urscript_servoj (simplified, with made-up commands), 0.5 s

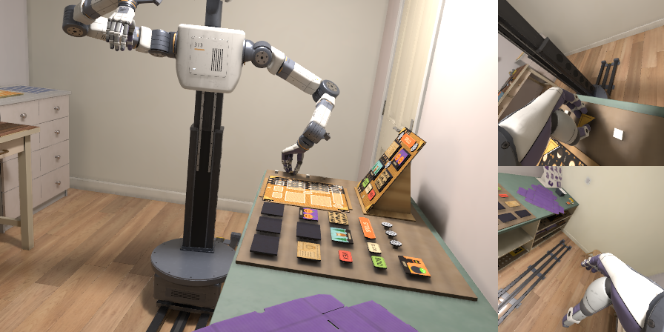R joints 108 66 -76 122 -98 91 -125, 478 -261 478, 0 0 -100, 100 0 0, 96, tips 15 -12 123, 21 106 124, 4 106 125, -13 107 122, -28 104 102. L joints -15 66 -15 102 89 -91 -130, 238 402 31, -2 -1 -100, 80 60 -2, 20, tips 15 -30 124, 24 -65 125, 6 -65 125, -10 -41 64, -21 -39 58. Torso joints 798. Base. Camera 2014 152 517, -96 3 -26, 1 99 10
right: servoj([1.8808, 1.1503, -1.3236, 2.1340, -1.7172, 1.5918, -2.1746])
right: rq_move(0)
right: set_thumb([0.015, -0.012, 0.123])
right: set_index([0.021, 0.106, 0.124])
right: set_middle([0.004, 0.106, 0.125])
right: set_ring([-0.013, 0.107, 0.122])
right: set_little([-0.028, 0.104, 0.102])
left: servoj([-0.2571, 1.1570, -0.2669, 1.7855, 1.5605, -1.5862, -2.2706])
left: rq_move(201)
left: set_thumb([0.015, -0.030, 0.124])
left: set_index([0.024, -0.065, 0.125])
left: set_middle([0.006, -0.065, 0.125])
left: set_ring([-0.010, -0.041, 0.064])
left: set_little([-0.021, -0.039, 0.058])
set_torso([0.798])
set_base([0.000, 0.000, 0.0000])

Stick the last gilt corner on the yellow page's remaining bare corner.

right: servoj([1.8805, 1.1488, -1.3242, 2.1327, -1.7179, 1.5917, -2.1745])
left: servoj([-0.2358, 1.1510, -0.2725, 1.7660, 1.5601, -1.6008, -2.2801])
left: rq_move(209)
left: set_thumb([0.015, -0.031, 0.124])
left: set_index([0.023, -0.063, 0.125])
left: set_ring([-0.010, -0.041, 0.062])
left: set_little([-0.021, -0.039, 0.056])
